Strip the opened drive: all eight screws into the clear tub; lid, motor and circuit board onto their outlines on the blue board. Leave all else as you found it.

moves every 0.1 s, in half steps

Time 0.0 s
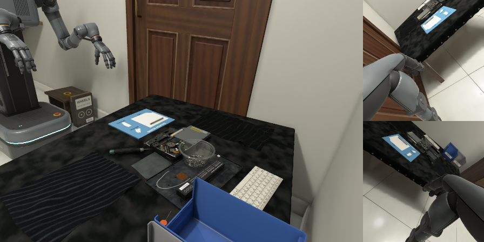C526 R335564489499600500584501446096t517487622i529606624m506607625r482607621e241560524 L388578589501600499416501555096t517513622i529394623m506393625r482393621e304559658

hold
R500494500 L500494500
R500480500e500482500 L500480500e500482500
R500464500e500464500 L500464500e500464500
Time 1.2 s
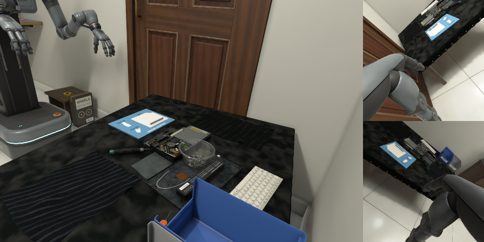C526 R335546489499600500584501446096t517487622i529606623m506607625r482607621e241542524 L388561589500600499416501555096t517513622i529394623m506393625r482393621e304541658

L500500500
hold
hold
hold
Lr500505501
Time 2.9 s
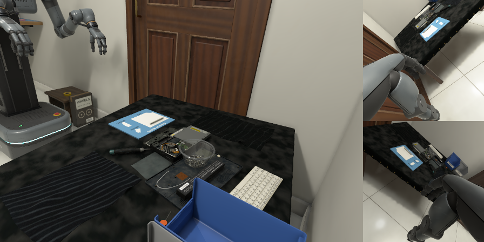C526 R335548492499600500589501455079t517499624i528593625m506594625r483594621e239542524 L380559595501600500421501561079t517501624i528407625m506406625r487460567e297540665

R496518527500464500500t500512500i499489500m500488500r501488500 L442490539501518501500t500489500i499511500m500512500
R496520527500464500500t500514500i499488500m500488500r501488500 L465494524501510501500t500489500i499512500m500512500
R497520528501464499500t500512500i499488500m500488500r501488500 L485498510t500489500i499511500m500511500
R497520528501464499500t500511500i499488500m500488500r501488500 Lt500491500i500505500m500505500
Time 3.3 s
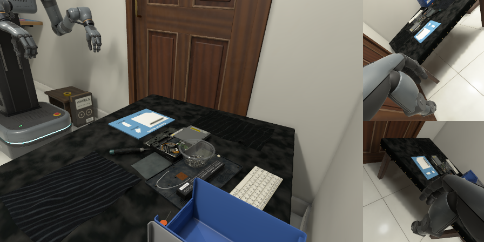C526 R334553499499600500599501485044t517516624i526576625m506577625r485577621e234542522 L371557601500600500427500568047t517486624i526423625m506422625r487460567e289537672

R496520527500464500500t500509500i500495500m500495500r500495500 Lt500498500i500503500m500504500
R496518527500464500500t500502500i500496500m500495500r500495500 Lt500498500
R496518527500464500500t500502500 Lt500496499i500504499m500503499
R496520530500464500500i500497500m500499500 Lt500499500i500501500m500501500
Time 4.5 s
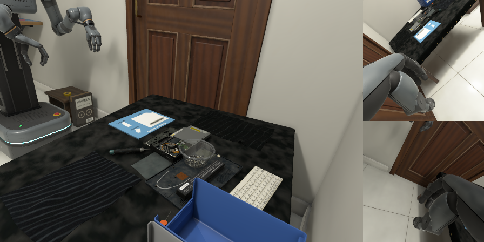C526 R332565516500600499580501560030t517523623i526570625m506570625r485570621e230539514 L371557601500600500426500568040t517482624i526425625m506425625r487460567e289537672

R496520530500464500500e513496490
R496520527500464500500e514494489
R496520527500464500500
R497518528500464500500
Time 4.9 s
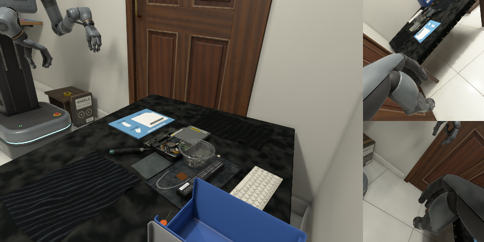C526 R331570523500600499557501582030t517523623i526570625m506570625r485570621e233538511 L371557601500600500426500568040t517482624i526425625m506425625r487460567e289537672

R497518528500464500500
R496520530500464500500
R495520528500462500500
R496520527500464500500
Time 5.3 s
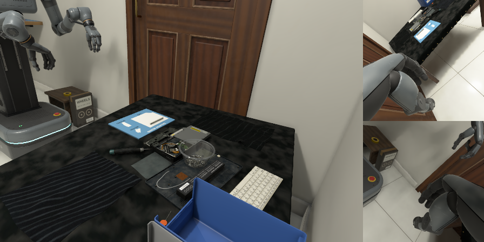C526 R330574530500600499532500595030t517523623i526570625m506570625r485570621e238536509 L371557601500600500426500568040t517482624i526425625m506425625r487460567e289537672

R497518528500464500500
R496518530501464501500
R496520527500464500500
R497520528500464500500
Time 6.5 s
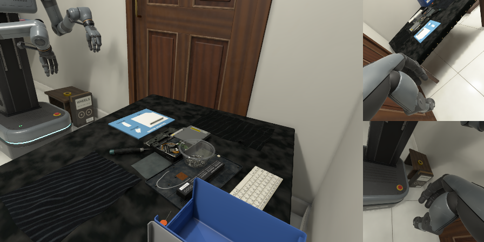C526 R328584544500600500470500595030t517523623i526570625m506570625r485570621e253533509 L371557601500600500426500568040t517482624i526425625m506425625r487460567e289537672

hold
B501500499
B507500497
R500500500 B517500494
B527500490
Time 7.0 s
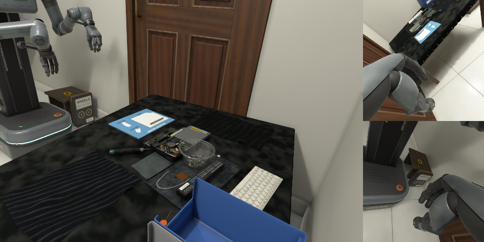C526 R330584542501600500471500596030t517523623i526570625m506570625r485570621e255533507 L374557599500600500427500568040t517482624i526425625m506425625r487460567e293537670

B536500487
R501502499 B544499484
B552499481
B558499479
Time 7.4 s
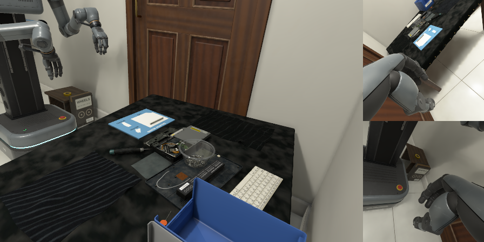C526 R343584527500600500475500597030t517523623i526570625m506570625r485570621e266533496 L389557582500600500430500572040t517482624i526425625m506425625r487460567e312537657

L503502497500502500500 B562499479
B565499477
L500500500500500500500 B567498477
B568498476
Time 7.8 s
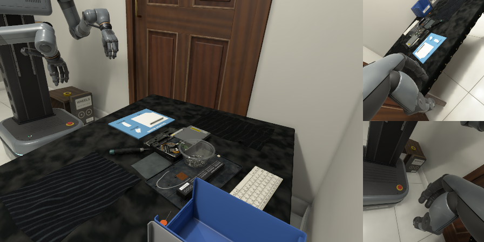C526 R361584504500600500482500598030t517523623i526570625m506570625r485570621e282533479 L411557556500600500436500577040t517482624i526425625m506425625r487460567e338537637

B567498477
B565499479
L499498501 B560499481
B553499482
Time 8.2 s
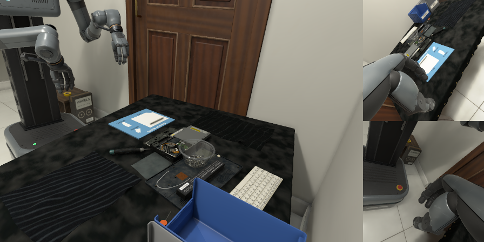C526 R378585480500600500488500599030t517523623i526570625m506570625r485570621e297533460 L431558529500600500441500581040t517482624i526425625m506425625r487460567e364537614

B548499482
B540499486
B532499490
B522500494
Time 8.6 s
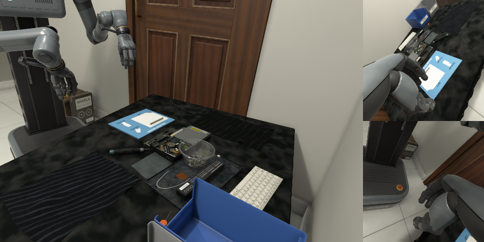C526 R387584464500600500493500600030t517523623i526570625m506570625r485570621e305533448 L442558510500600500445500583040t517482624i526425625m506425625r487460567e379537598

B512500497
B505500499
B508500502
B517500505
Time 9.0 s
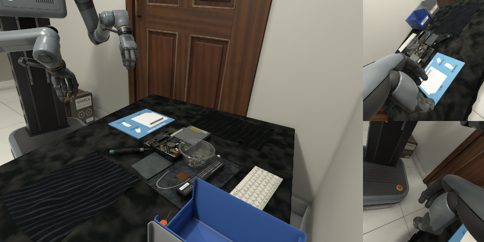C526 R389584461500600500493500600030t517523623i526570625m506570625r485570621e308533445 L445557507500600500445500584040t517482624i526425625m506425625r487460567e383537595

B528500508
B537500511
B546500514
B553501517
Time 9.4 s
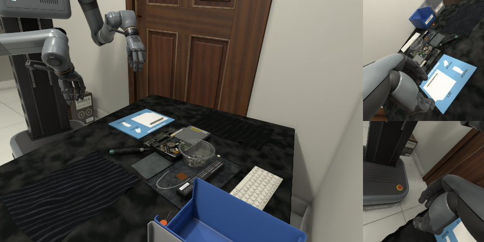C526 R402584452500600500491500600030t517523623i526570625m506570625r485570621e321533433 L456557499500600500443500582040t517482624i526425625m506425625r487460567e391537586

B559501518
B564501518
B566501517
B568501519
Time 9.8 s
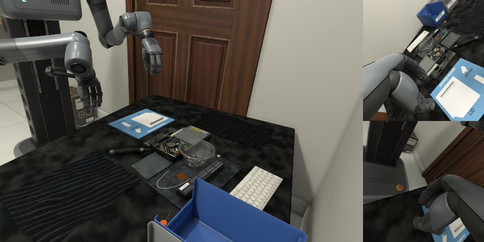C526 R426584437500600500485500599030t517523623i526570625m506570625r485570621e346533414 L477557487500600500438500579040t517482624i526425625m506425625r487460567e408537570

B567501519
B566501518
B564501518
B559501516
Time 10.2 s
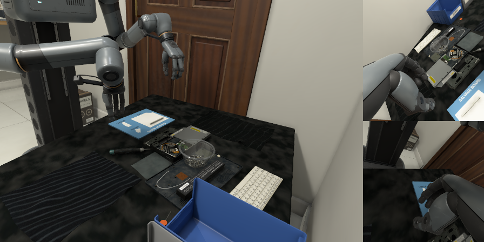C526 R452584422500600500480500598030t517523623i526570625m506570625r485570621e373533395 L500557475500600500434500575040t517482624i526425625m506425625r487460567e426537554

B553501515
B545501512
B537501510
B528500506
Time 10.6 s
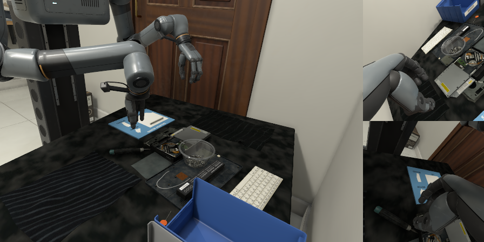C526 R471584413500600500476500597030t517523623i526570625m506570625r485570621e393533382 L517558467500600500431500572040t517482624i526425625m506425625r487460567e439537544

B519500504
hold
hold
hold
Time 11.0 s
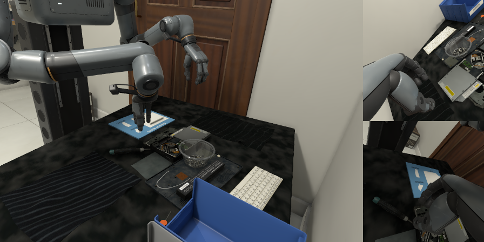C526 R475584411500600500475500597030t517523623i526570625m506570625r485570621e398533379 L521557466500600500430500572040t517482624i526425625m506425625r487460567e443537541

hold
hold
hold
hold
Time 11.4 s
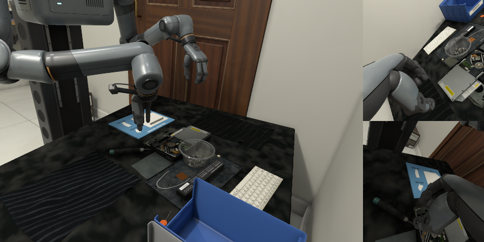C526 R475584411500600500475500597030t517523623i526570625m506570625r485570621e398533379 L521557466500600500431500572040t517482624i526425625m506425625r487460567e443537541

R499506501
R497518500
R494534500
R493544501
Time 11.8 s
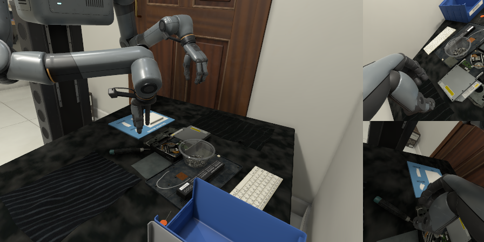C526 R474588411500600500475500597030t517523623i526570625m506570625r485570621e397533380 L521557466500600500431500572040t517482624i526425625m506425625r487460567e443537541

R493550501
R493548501
R494536503
R496522501
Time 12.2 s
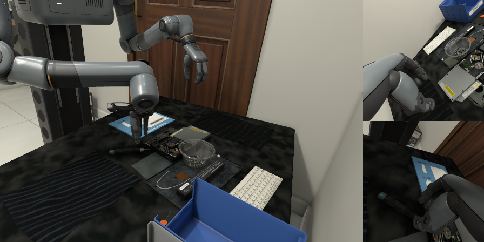C526 R473597411500600500475500597030t517523623i526570625m506570625r485570621e397535382 L521557466500600500431500572040t517482624i526425625m506425625r487460567e443537541

R497510500
hold
R500500500
hold
R500502500
R499510504
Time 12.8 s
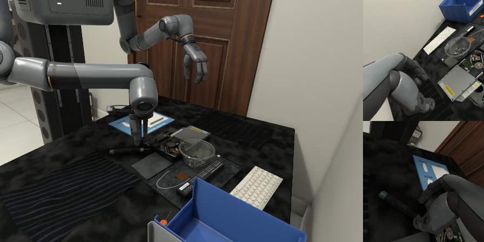C526 R472600411500600500475500597030t517523623i526570625m506570625r485570621e397535382 L521557466500600500431500572040t517482624i526425625m506425625r487460567e443537541

R497522509
R497532509
R497536509
R499532507
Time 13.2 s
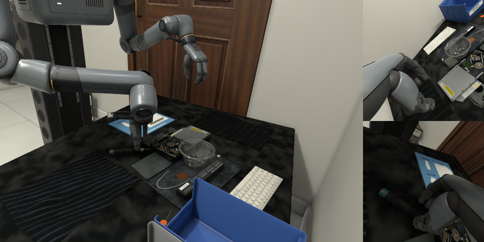C526 R472606413500600500475500597030t517523623i526570625m506570625r485570621e397535384 L521557466500600500431500572040t517482624i526425625m506425625r487460567e443537541

R500524503
R500514500
R500508500
hold
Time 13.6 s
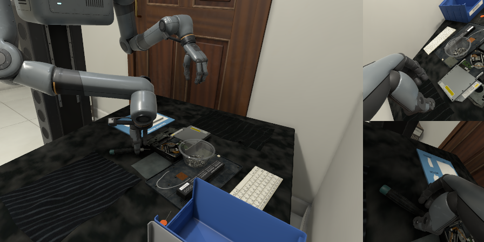C526 R472610413500600500475500597030t517523623i526570625m506570625r485570621e398536385 L521557466500600500431500572040t517482624i526425625m506425625r487460567e443537541

hold
hold
R500502500
R500504500
R500504500
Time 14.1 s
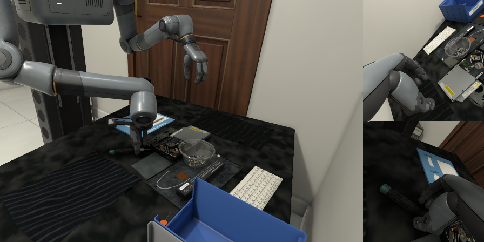C526 R472610413500600500475500597030t517523623i526570625m506570625r485570621e399536385 L521557466500600500431500572040t517482624i526425625m506425625r487460567e443537541

hold
hold
hold
R500502500
R500504500
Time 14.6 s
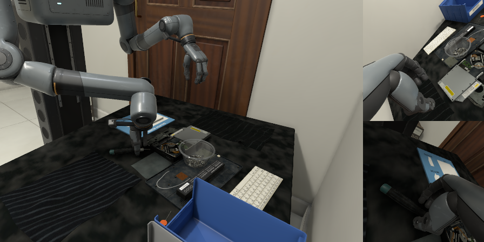C526 R472611413500600500475500597030t517523623i526570625m506570625r485570621e399536385 L521557466500600500431500572040t517482624i526425625m506425625r487460567e443537541

hold
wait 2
R500502500
R500504500
hold
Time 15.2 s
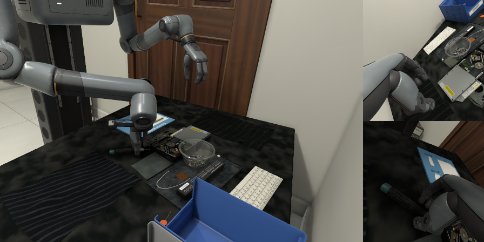C526 R472611413500600500475500597030t517523623i526570625m506570625r485570621e399536386 L521557466500600500431500572040t517482624i526425625m506425625r487460567e443537541

hold
Rt500504500i500495500m500495500r500495500
hold
Rt500504500i500495500m500495500r501494500
Rt500504500i499494500m500495500r501494500
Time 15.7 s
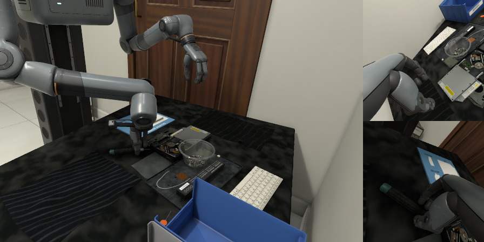C526 R472611413500600500475500597023t517526623i525567625m506566625r486566621e399536386 L521557466500600500431500572040t517482624i526425625m506425625r487460567e443537541

Rm500495500r501494500
Rt500503500i499494500m500495500r501494500
R499502499t500504500i499493500m500495500r501494500
Rt499504500i499493499m500495500r501494500
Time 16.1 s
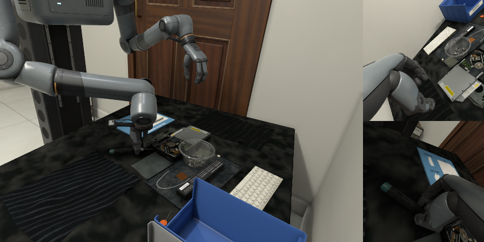C526 R472611414500600500475500597015t517530623i525562625m506560625r486558621e399536386 L521557466500600500431500572040t517482624i526425625m506425625r487460567e443537541

Rt499500500i499492499m500497500r501494500
Rt500507498i499494498m500497499
Rt503524491i499487494m500494496
Rt505538482i498480490m500490494
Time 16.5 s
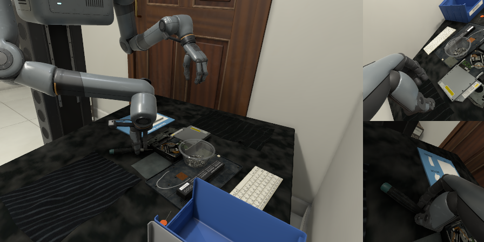C526 R472611413500600500475500597009t517531623i524557625m506557625r487552622e399536386 L521557466500600500431500572040t517482624i526425625m506425625r487460567e443537541

Rt506540480i498477489m500489494r500495498
Rm500488494r501493497
hold
Ri498476488r500495497
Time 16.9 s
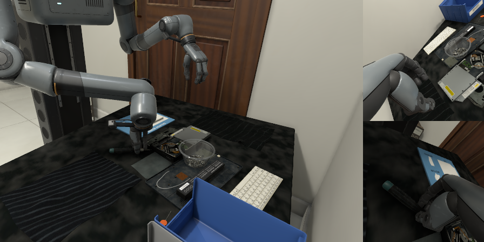C526 R472611413500600500475500597008t517533623i524557625m506557624r487551621e399536386 L521557466500600500431500572040t517482624i526425625m506425625r487460567e443537541

Rr500496498
hold
Rr500494497
hold
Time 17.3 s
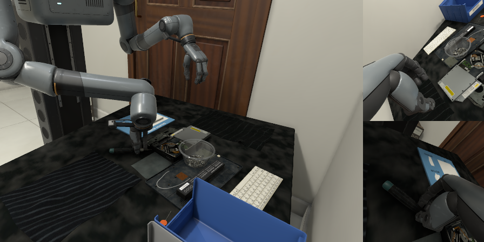C526 R472611413500600500475500597008t517533623i524557625m506557624r487551621e399536386 L521557466500600500431500572040t517482624i526425625m506425625r487460567e443537541

hold
R496496499
R494490497
R493472499500502500500
